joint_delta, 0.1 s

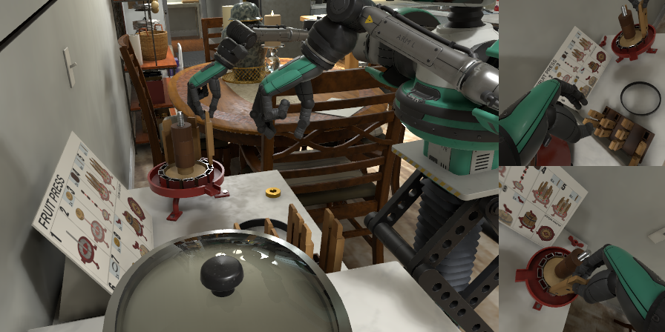R joints 93 73 -82 111 67 -68 45, 525 -304 251, 2 0 -100, 100 -6 2, 5, tips 15 34 125, 25 52 126, 7 54 126, -10 43 56, -22 42 51. L joints 96 57 -68 121 82 -79 35, 438 115 338, 0 0 -100, -87 50 0, 33, tips 15 -23 124, 23 -71 126, 6 -71 125, -10 -40 66, -22 -39 59. Torso joints 318. Base. Camera 649 781 591, -20 -89 -42, -97 23 -3

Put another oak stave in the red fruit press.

R487501495502487513509495t504522492i496486494m499492496r500500500l500500500 L500500500500500500500501t500500500r500500500l500500500 B500500500
